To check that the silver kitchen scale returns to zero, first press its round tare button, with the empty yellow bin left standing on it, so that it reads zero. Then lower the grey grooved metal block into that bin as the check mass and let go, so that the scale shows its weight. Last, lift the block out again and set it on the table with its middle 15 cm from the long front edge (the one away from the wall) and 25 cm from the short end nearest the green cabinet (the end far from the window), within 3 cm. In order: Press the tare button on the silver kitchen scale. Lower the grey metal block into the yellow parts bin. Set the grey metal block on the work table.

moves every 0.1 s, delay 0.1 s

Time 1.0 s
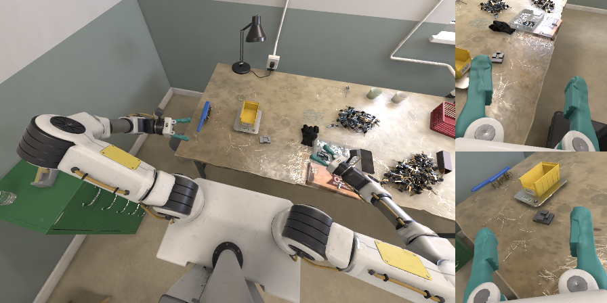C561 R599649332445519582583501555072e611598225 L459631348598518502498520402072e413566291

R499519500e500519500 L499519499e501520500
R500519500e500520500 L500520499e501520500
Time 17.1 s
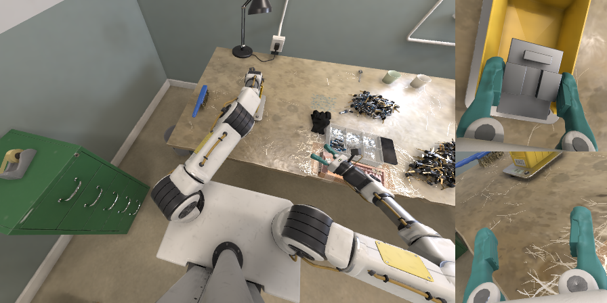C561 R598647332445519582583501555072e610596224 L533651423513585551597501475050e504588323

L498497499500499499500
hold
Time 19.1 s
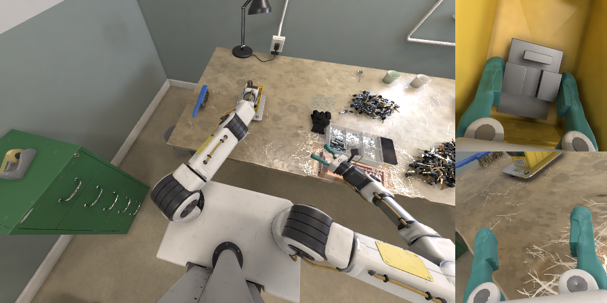C561 R598647332445519582583501555072e610596224 L534671427513585551597500476050e502605328

hold
hold
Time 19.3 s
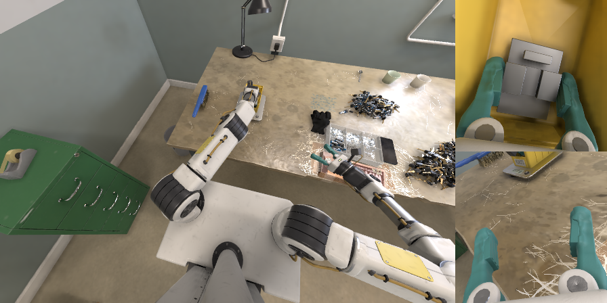C561 R598647332445519582583501555072e610596224 L534671427513585551597500476050e502605328

hold
hold
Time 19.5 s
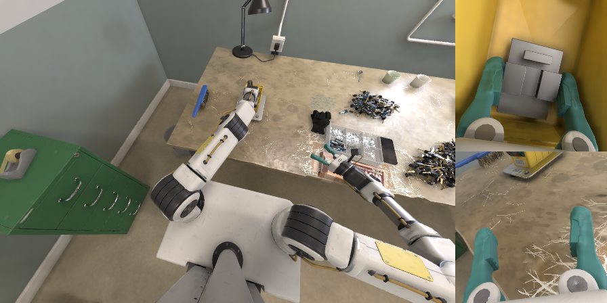C561 R598647332445519582583501555072e610596224 L534671427513585551597500476050e502605328

L499498499500500500510
L499499499500500500507
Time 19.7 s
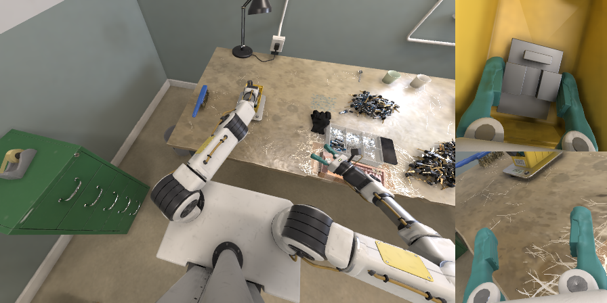C561 R598647332445519582583501555072e610596224 L534671427513585551597500476050e502605328

hold
hold
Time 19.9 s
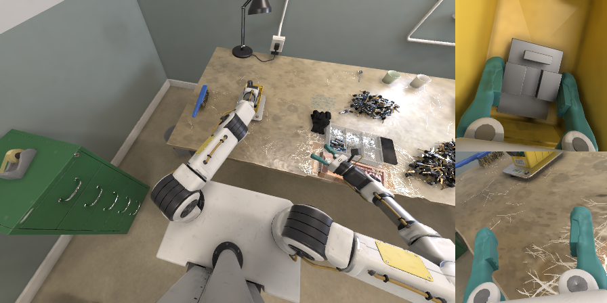C561 R598647332445519582583501555072e610596224 L534671427513585551597500476050e502605329

hold
hold
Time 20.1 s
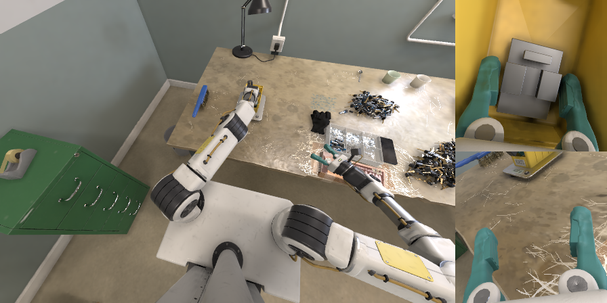C561 R598647332445519582583501555072e610596224 L534671427513585551597500476057e502605329

hold
L498496498
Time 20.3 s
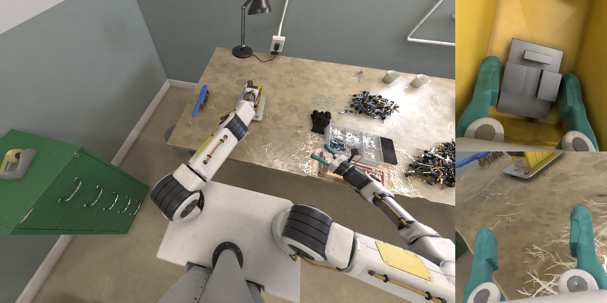C561 R598647332445519582583501555072e610596224 L534671427513585551597500476057e502605329

L498490498
L499480497
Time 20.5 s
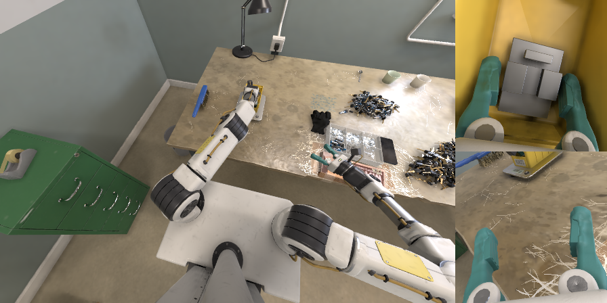C561 R598647332445519582583501555072e610596224 L533670426513585551597500476057e502604328

L498469496
L498464496
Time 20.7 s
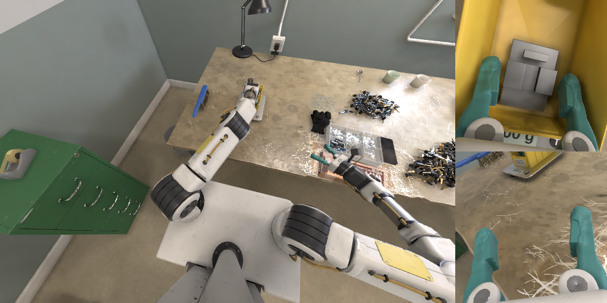C561 R598647332445519582583501555072e610596224 L533664426513585552597500476057e503599327

L498466496
L498474496
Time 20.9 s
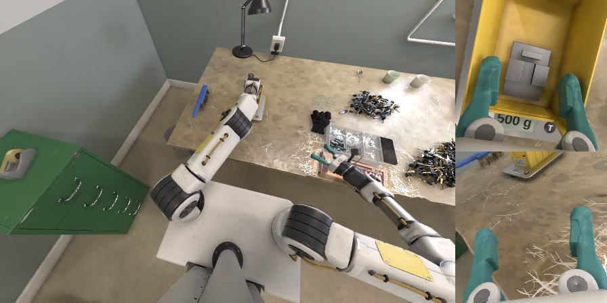C561 R598647332445519582583501555072e610596224 L533657425513585552597500476057e504594325

L498482498
L499490499
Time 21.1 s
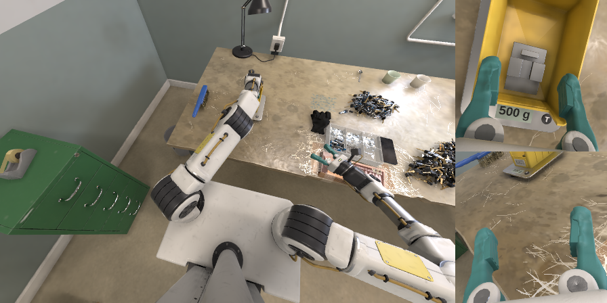C561 R598647332445519582583501555072e610596224 L533653425513585552597500476057e504592325

L499495499
hold
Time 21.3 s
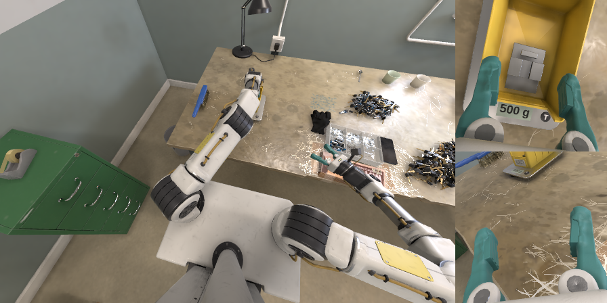C561 R598647332445519582583501555072e610596224 L533652425513585551597500476057e504592324

hold
L499500499
L499504500
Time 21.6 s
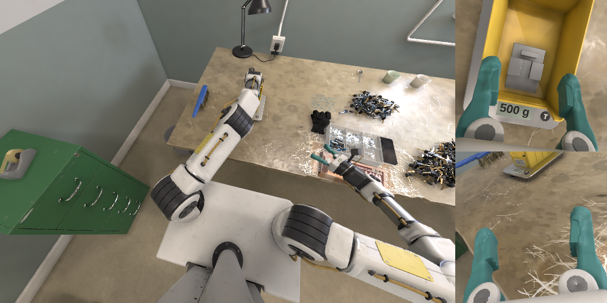C561 R598647332445519582583501555072e610596224 L533652425513585551597500476057e504592324

L499509500
L499517501
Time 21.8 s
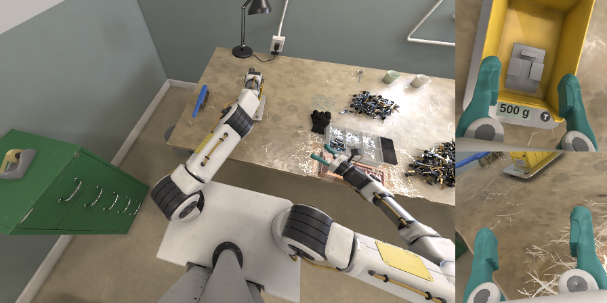C561 R598647332445519582583501555072e610596224 L533653425512585551597500476057e504593325

L499525502
L499528502
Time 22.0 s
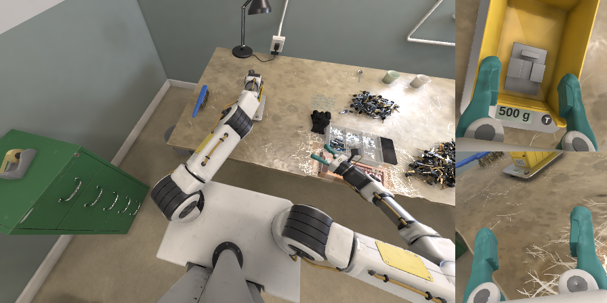C561 R598647332445519582583501555072e610596224 L533658425512585551597500476057e504596326

L500526502
L500522501
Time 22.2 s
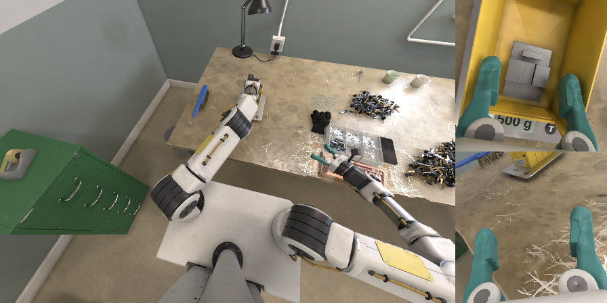C561 R598647332445519582583501555072e610596224 L533664426512585551597500476057e503601327

L499517501
L499511501
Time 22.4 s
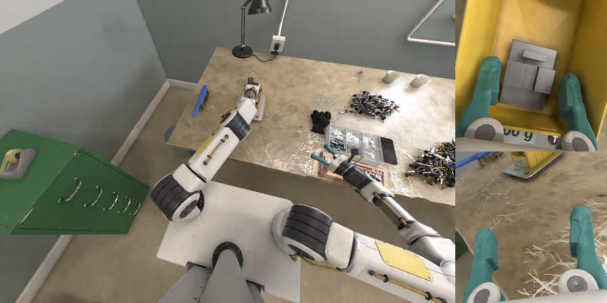C561 R598647332445519582583501555072e610596224 L533669426512585551597500476057e502604328

L499507500
hold
